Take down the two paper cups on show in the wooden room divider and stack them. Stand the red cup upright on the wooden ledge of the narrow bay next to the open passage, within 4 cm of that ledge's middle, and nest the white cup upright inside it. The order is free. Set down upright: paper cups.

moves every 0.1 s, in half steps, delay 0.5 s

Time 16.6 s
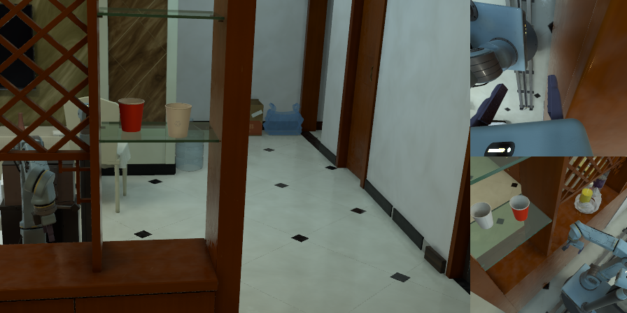C517 R366716703513599503549496413072e326664776

hold
R500498500
R501494497499494503500
R505486496494488506500
R508476493490480509500
R512464492487472512500
R517454488484466515500
R520444490481462519500
R524434488477458522500e497498484
R528426489476456522500e497498482
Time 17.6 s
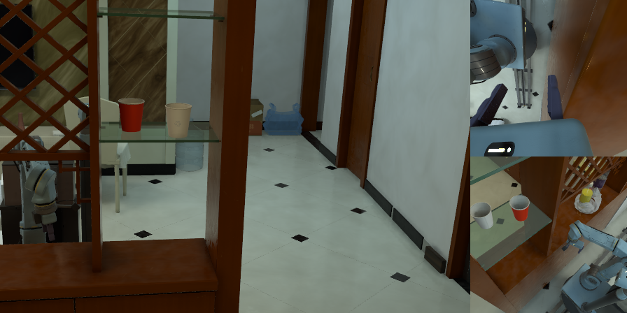C517 R366714703511599502553496415072e326664776

R531418492474454523500e501498483
R533410498471456522500e503498484
R534406502471458522500e504498486
R533406506471462520500e506498486
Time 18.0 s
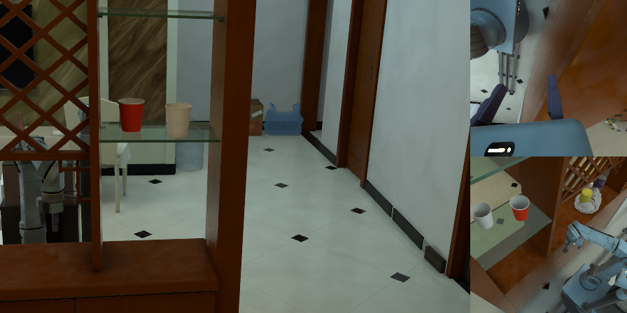C517 R369705701501600491572493431072e327664774

R531408513470466518500e507500487
R529410518473468515500e507500489
R525416519474472512500e507498489
R519424521478478509500e508498491
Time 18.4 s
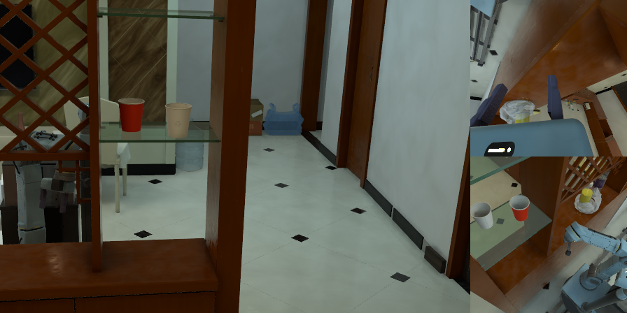C517 R376687700491595471591496460072e327663771

R513434523482482508500e506500494
R510446518485484505500e505500494
R507458515487488504500
R504470511490492503500
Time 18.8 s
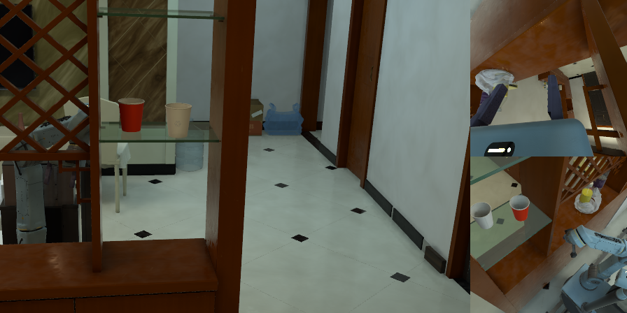C517 R382667702490585449599503485072e328663768

R504484507
R501494502
hold
hold
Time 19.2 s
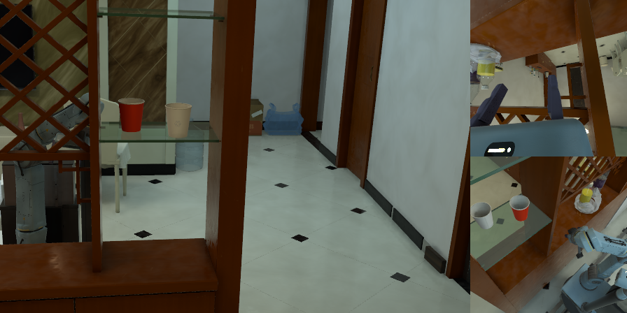C517 R386652707494577436600508499072e330663766

hold
R500498500
R500492500e497492499
R500482500e496482499
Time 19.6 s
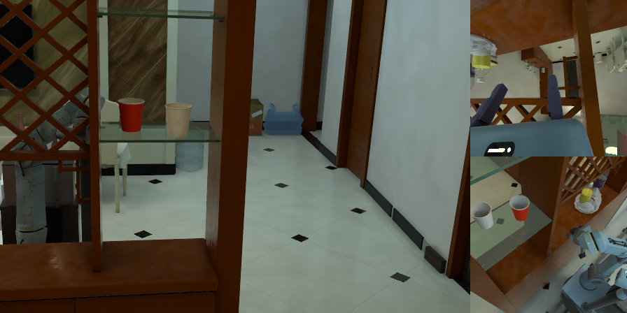C517 R386648709495574433600509502072e331663766

R500474500e496472501
R500464500e498464501
R500456500e500458500
R500448500e503456497
R500444500e507456496
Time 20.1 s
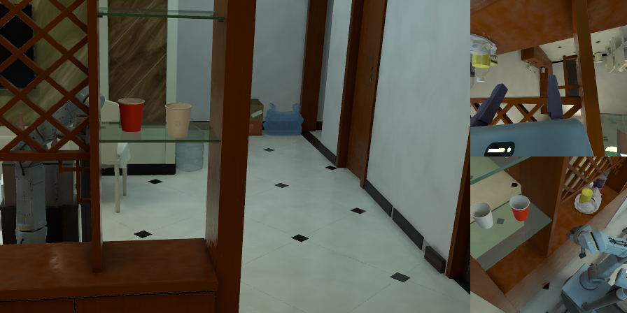C517 R386647709495574433600509502072e331662765

R500452500e504458499
R502458499e498458501
R500458500e498458501
R500458500e498458501
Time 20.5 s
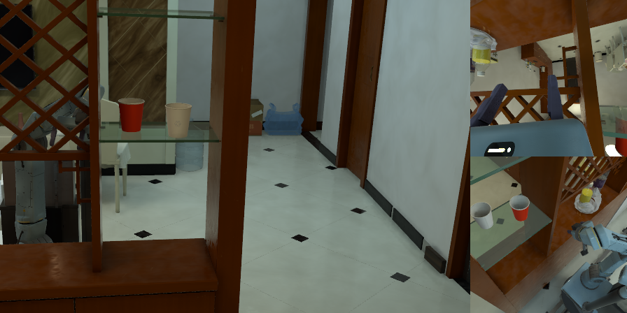C517 R386638709495574433600509502072e331655765

R500458500e498458501
R500456500e500456500
R500456500e500458500
R500458500e498458501
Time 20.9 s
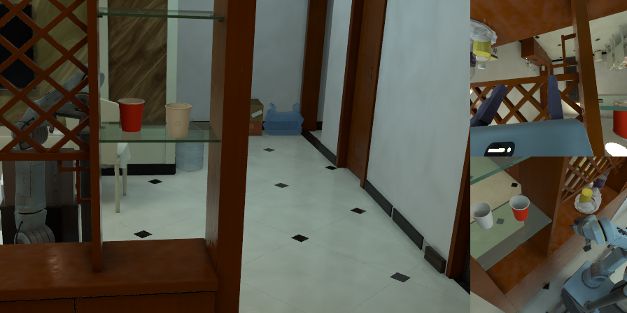C517 R386628709495574433600509502072e332645765

R500458500e498458501
R500458500e498458501
R500458500e500458500
R500458500e500458500
